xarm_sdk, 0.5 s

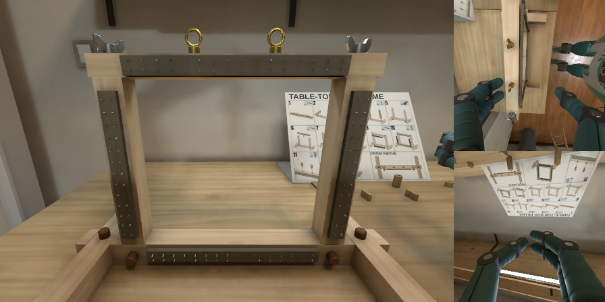R 512 -377 183, 97 -20 13, 20 98 -1, 3, tips 0 -11 146, 12 9 147, -12 10 147. L 422 15 390, 3 -1 -100, -100 0 -3, 83, tips 0 51 146, 12 -50 147, -12 -50 147. Base. Head 0 16. Camera 201 0 261, 96 0 -28, 0 -100 0
right.set_servo_cartesian([511.7, -377.1, 182.5, -3.0, 82.2, -14.6])
right.set_gripper_position(20)
right.move_thumb(0.0, -10.6, 145.6)
right.move_index(11.5, 9.1, 146.8)
right.move_middle(-11.5, 9.5, 146.5)
left.set_servo_cartesian([422.3, 14.7, 389.8, -178.5, -0.4, -90.3])
left.set_gripper_position(563)
left.move_thumb(0.0, 50.9, 145.9)
left.move_index(11.5, -49.9, 146.9)
left.move_middle(-11.5, -49.6, 146.8)
base.move(0.0, 0.0, 0.0)
head.move(0.0, 16.1)

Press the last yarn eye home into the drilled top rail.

right.set_servo_cartesian([511.7, -377.2, 182.4, -3.0, 82.3, -14.6])
right.move_thumb(0.0, -10.5, 145.9)
right.move_middle(-11.5, 9.4, 147.1)
left.set_servo_cartesian([358.1, -18.8, 392.4, -176.4, -0.3, -90.3])
left.set_gripper_position(566)
left.move_thumb(0.0, 51.1, 145.9)
left.move_index(11.5, -50.3, 146.9)
left.move_middle(-11.5, -49.8, 146.7)
